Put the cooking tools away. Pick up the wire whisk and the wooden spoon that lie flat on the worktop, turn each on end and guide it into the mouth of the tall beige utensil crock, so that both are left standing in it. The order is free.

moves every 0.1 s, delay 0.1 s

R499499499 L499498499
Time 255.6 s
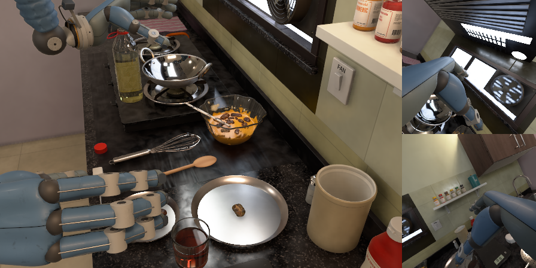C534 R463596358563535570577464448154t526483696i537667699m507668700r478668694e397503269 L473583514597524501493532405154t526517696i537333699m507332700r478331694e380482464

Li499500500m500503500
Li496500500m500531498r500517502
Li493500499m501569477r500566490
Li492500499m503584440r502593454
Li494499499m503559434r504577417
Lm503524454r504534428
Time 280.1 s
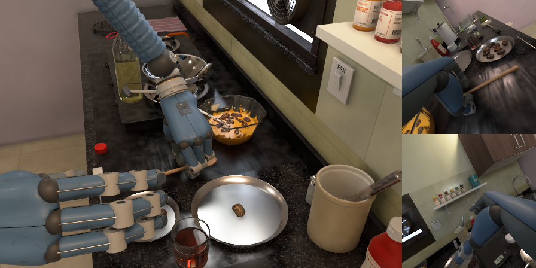C534 R463596358563535570578464448154t526483696i537667699m507668700r478668694e397502269 L487675461507600497450506587011t529451675i532399678m511430620r481435607e407524480

Lt500495501
Li500505500
Lt500497500i501505500
L498501500t500498500i501505500
Lt500498500i501505500
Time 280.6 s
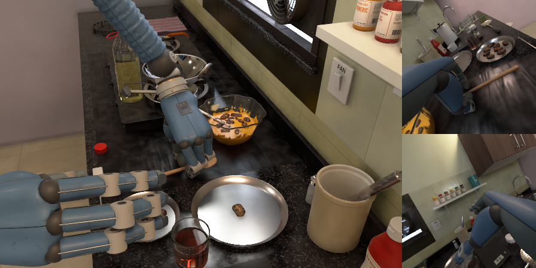C534 R463596358563535570578464448154t526483696i537667699m507668700r478668694e397502269 L487675461507600497450506587004t530446676i532404678m511430620r481435607e407524480

Lt500497500i500505500
Lt500497500i500504500
Lt500496500i500504501
Lt500496500i500504501
Lt500496500i500504501
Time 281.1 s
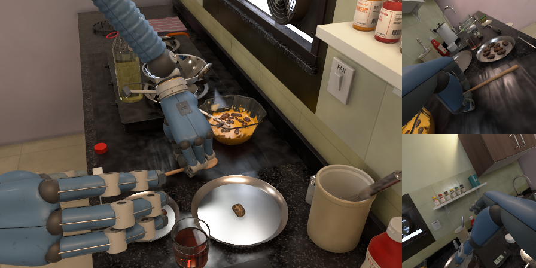C534 R463596358563535570578464448154t526483696i537667699m507668700r478668694e397502269 L487675461508600497450506587000t529442676i533410678m511430620r481435607e407524480

Lt500498499i500502499m500500498r500500499
Lt501498498m500500496r500500496
Lt501496498i501504498m500500495r500500495
Lm500500495r500500495
hold
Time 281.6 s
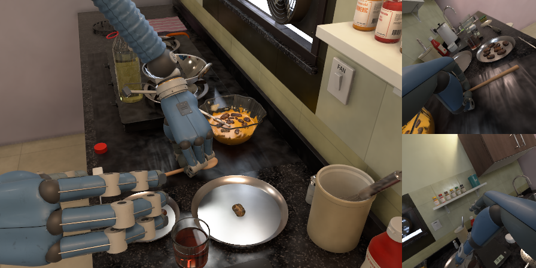C534 R463596358563535570578464448154t526483696i537667699m507668700r478668694e397502269 L487675461507600497450506586000t530441676i533411678m511430615r481435602e407524480

Lm500500498
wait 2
L498499500
L498496500
L497491498
L497485496
L498475492
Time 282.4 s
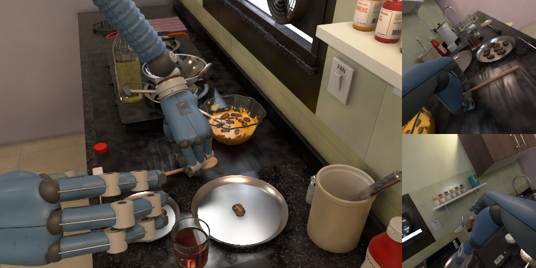C534 R463596358563535570578464448154t526483696i537667699m507668700r478668694e397502269 L487674461507600497450506587000t530441676i533411678m511430613r481435600e407523480

L497467488
L498457483501501497500i500504498m500500498r500499499e491474487
L499449477502502495500t500496498r500499498e485467488
L501443472503504491500t500495498i501505498m500500497r500499497
L503441468504505487500
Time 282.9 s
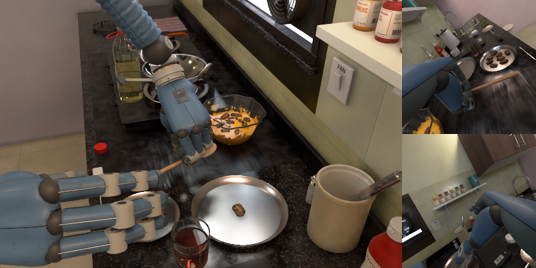C534 R463596358563535570578464448154t526483696i537667699m507668700r478668694e397502269 L487663457510600498451507587000t530441676i533412678m511430612r481434600e402512477

L506441466504506484500t501494498i501506497m500499497r500499497
L509442464504506482500e473471507
L512443463504506481500t501493497i501507496m500499497r500499497e475479515
L514445462504507480500e477487523
L517447462504507479500t501492497i502509496m500500497r500499498e481498532
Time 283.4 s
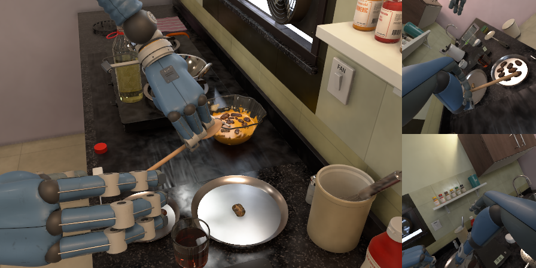C534 R463596358563535570578464448154t526483696i537667699m507668700r478668694e397502269 L491637442533594503460511591000t530440676i533412679m511429607r481433595e388495479

L519451463504508479500e486511542
L518459469503507481500t501491496m500500497r500499498e492522546
L516467475502506483500e498530545
L514473480501505486500e502526532
L514475480501505486500m500499498r500500498e507511505
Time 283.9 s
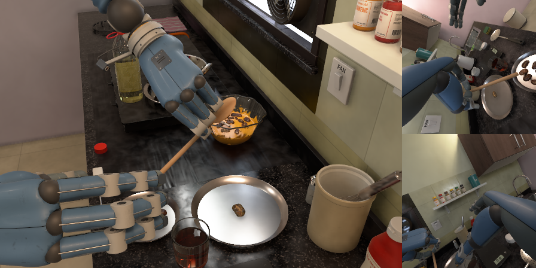C534 R463596358563535570578464448154t526483696i537667699m507668700r478668694e397502269 L500619429556583506471512595000t530440676i534412679m511429603r481431592e380497495

L517474477502506484500
L522471472503506481500
L527469470505507479500
L532468471506506477500
L534469473506507477500
